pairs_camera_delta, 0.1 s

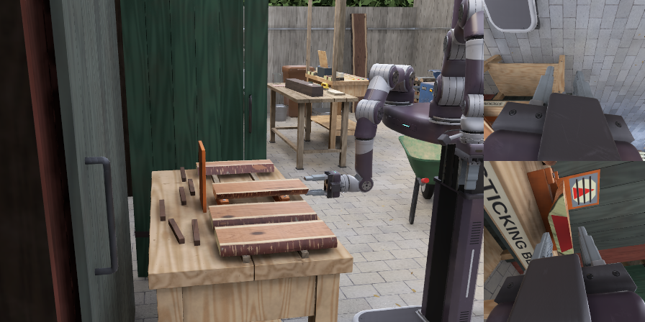R 250 94 1835, -98 5 -17, 0 -96 -27, 46. L 650 63 1398, 0 96 27, -2 27 -96, 36. Base. Camera 630, 0 -96 -26

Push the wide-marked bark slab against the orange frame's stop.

R: position x=+1 y=-20 z=-4 rotation rx=+0.0 ry=+0.0 rz=+0.1 | L: position x=-1 y=+0 z=+0 | base forward=+0 left=+0 turn_left=+0.0
